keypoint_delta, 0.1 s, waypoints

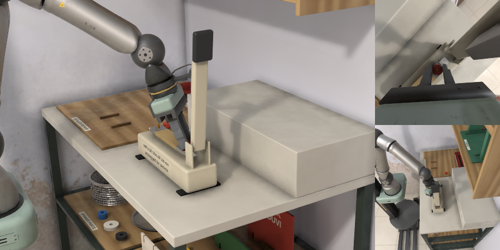R -27 545 1330, 33 94 -7, -22 0 -98, 25. Base. Camera 645, -1 36 93, 100 4 0

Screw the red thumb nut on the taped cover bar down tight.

R506500516500500460476500484 B500500500
